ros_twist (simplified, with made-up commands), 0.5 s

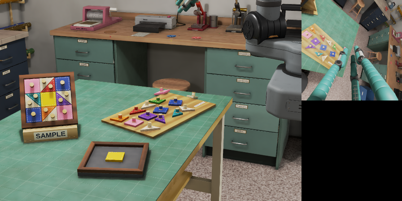R 540 -288 401, 67 -22 -70, 67 -22 71, 27. Camera 7 1317 641, 36 -87 -34, -93 -38 -2

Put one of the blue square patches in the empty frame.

twist: {linear: {x: 0.000, y: 0.000, z: -0.062}, angular: {x: 0.00, y: 0.00, z: 0.00}}
gripper: {position: 0.027}
